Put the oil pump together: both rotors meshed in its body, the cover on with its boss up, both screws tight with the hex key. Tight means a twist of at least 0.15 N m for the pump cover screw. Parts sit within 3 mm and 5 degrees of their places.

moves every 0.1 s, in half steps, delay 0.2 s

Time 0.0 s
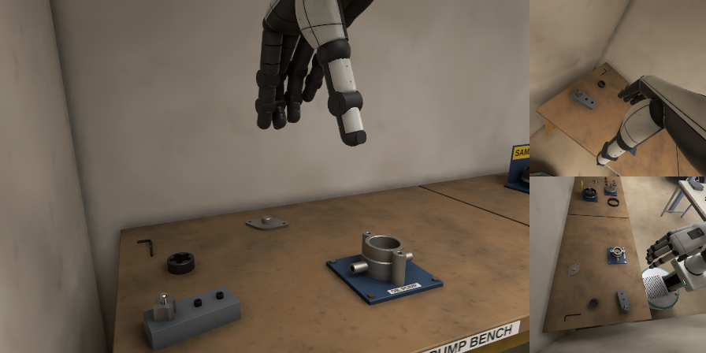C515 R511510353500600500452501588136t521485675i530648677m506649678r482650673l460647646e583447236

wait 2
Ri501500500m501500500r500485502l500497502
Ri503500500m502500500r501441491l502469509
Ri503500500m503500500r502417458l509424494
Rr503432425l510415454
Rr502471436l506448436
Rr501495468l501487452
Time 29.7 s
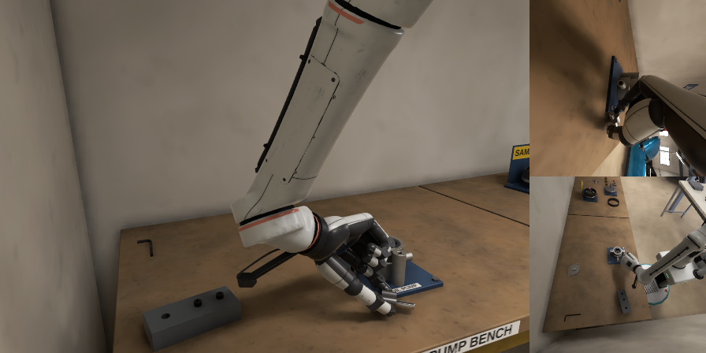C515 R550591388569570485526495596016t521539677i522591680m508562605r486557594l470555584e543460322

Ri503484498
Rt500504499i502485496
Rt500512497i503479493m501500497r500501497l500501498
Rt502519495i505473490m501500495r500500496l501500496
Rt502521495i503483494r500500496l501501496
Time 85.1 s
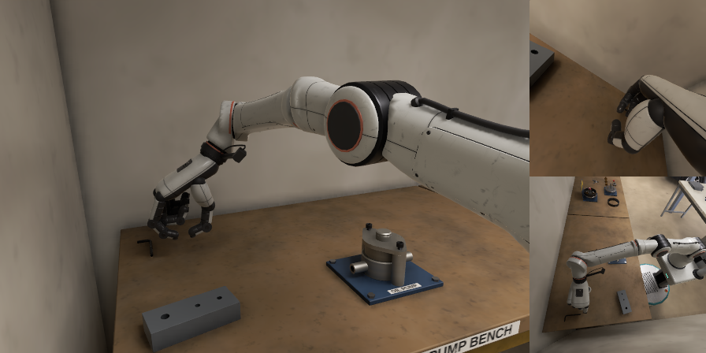C515 R452585439500600500403500474007t524546655i525588656m509562605r486557594l470555584e535512363

B528512500
R498502499 B540516500
B548519500
B551520500
B548519500
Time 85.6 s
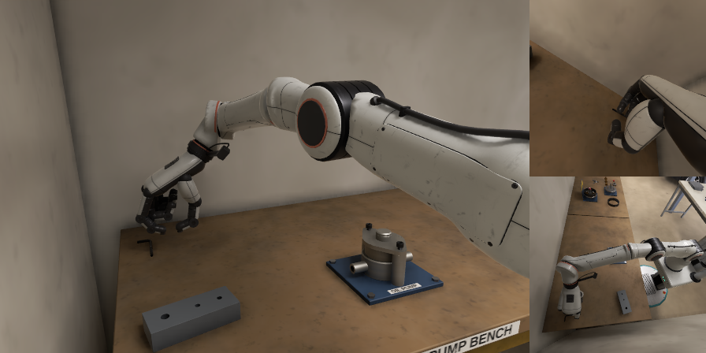C515 R438585450499600500403499474007t524546655i525588656m509562605r486557594l470555584e521512374

B540516500
B528511500
B514506500
hold
hold
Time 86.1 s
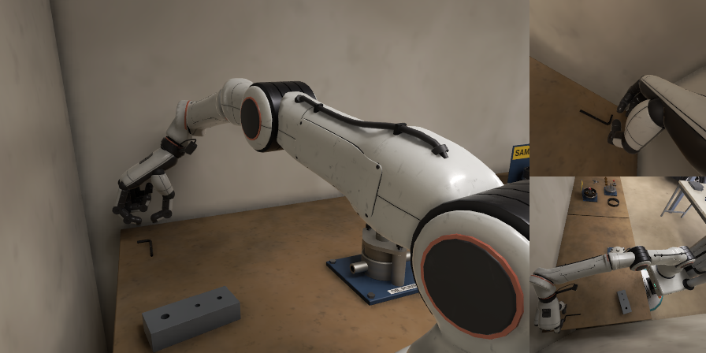C515 R422585463500600500403500474007t524546655i525588656m509562605r486557594l470555584e505511387

hold
hold
hold
hold
R507516490500496500500
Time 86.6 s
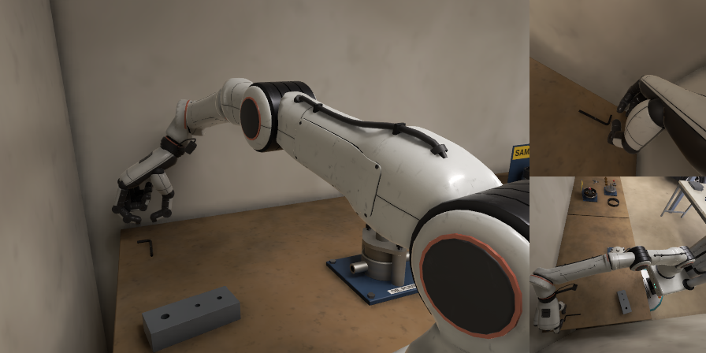C515 R423585463500600500403500474007t524546655i525588656m509562605r486557594l470555584e506512387

R511536483500490500500
R509546482500490500500
R507542486500492500500
R507540490
R505534496
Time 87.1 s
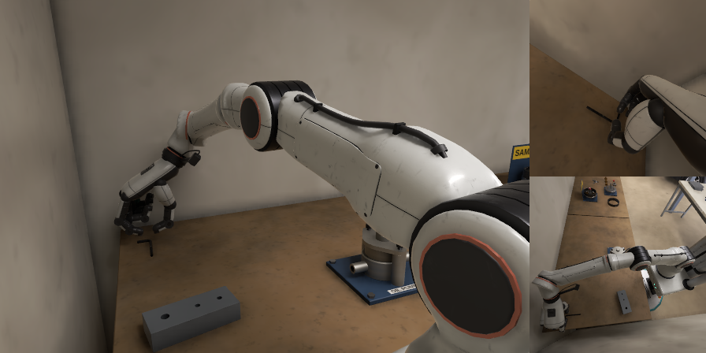C515 R425594460500600500405500467007t524546655i525588656m509562605r486557594l470555584e505512387

R504518497
R501504498
Rt500503500i500498501
Rt500505500i500496501
Ri500496501
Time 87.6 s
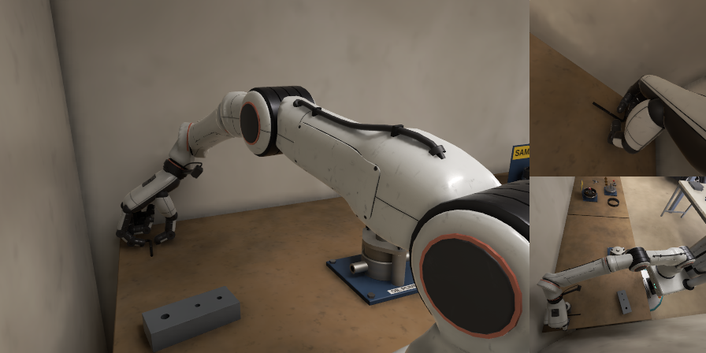C515 R425599459500600500406500467006t524547655i525587656m509562605r486557594l470555584e505514388

Rt500503500i500495500
Rt500503500i501495500
Ri500495500
Rt500503500i500495501
Rt500504500i500496501
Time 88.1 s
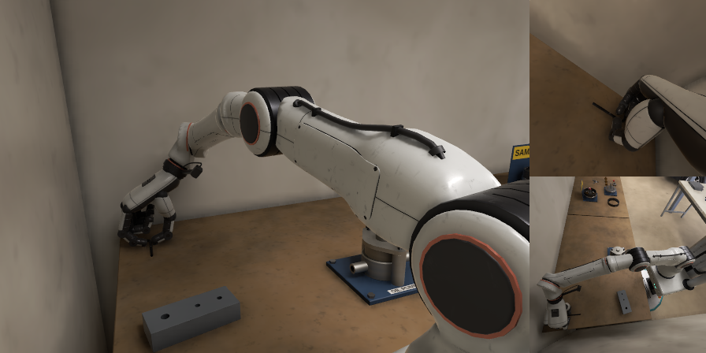C515 R425599459500600500406500467000t524553655i526580656m509562605r486557594l470555584e505514388

Rt500504500i500495500
Rt500504500
Rt500501499i500498499
Rt501503497i501496498m500500498r500500498l500500498
Rt501505496i501494497m500499495r500500496l501501496
Rr500500496
Rt501506497m500500495r500500496l501501496
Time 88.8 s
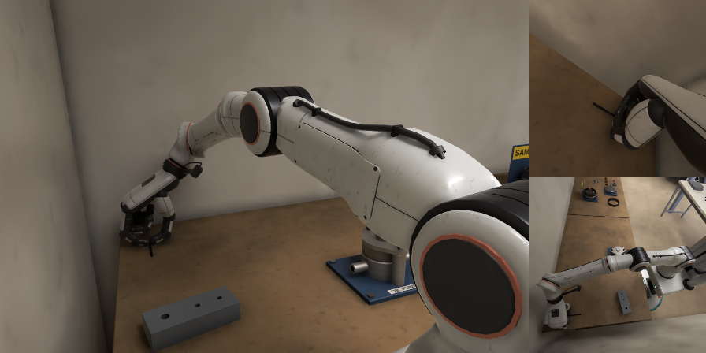C515 R425599459500600500406500467000t524555655i526577657m509562604r486557593l470555583e505514388

Rm500500495r500500496l501501497
Rr500501496l501501497
Rm500500496r500501496l500501497
Rm500500496r500501496l500501497
R504498500
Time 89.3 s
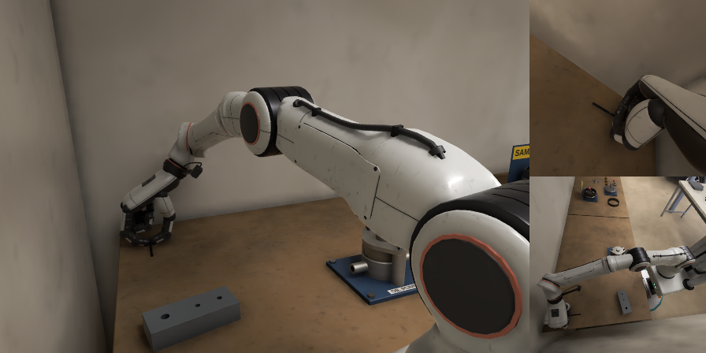C515 R425599459500600500406500467000t524555655i526576656m509561596r486558586l470557577e505514388

R507484499501502498500m500501496r500501496l500501497
R510470498502506496500
R519466494500514491500
R530474491498520486500m500502498r499502499
R536476492499526484500
